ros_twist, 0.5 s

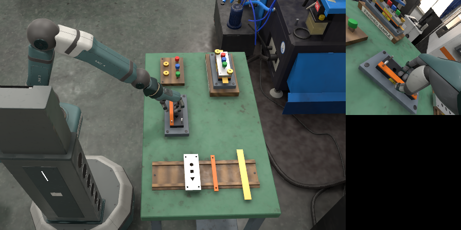R 110 -493 53, -1 -2 -100, 9 -100 2, 20, tips 15 29 124, 23 64 126, 6 64 125. Base. Camera -764 -505 1171, 60 0 -80, 2 -100 1

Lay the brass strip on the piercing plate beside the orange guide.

twist: {linear: {x: 0.000, y: 0.000, z: 0.056}, angular: {x: 0.00, y: 0.00, z: 0.00}}
gripper: {position: 0.023}
thumb: {thumb_x: 0.000, thumb_y: -0.002, thumb_z: 0.000}
index: {index_x: 0.000, index_y: -0.003, index_z: -0.002}
middle: {middle_x: 0.000, middle_y: 0.005, middle_z: 0.000}
cmd_vel: {linear: {x: 0.000, y: 0.000}, angular: {z: 0.000}}
